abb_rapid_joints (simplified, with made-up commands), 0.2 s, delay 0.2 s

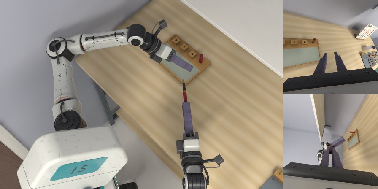R joints 46 6 -42 112 60 -46 82, 441 187 253, 24 97 0, 0 0 -100, 12. L joints 97 89 -82 108 99 -60 47, 519 398 149, 64 -29 -72, 27 -79 56, 32. Torso joints 212. Camera 229 -317 1404, 6 46 -89, 96 -28 -8
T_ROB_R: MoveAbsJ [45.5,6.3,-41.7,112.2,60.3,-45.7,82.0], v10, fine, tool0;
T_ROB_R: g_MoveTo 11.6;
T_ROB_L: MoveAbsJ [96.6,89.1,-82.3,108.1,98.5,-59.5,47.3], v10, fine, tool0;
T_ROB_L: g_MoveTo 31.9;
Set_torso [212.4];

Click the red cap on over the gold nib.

T_ROB_R: MoveAbsJ [45.5,6.3,-41.7,112.2,60.3,-45.6,82.0], v10, fine, tool0;
T_ROB_R: g_MoveTo 0.0;
T_ROB_L: MoveAbsJ [91.0,89.4,-85.5,115.6,68.3,-53.3,53.6], v200, fine, tool0;
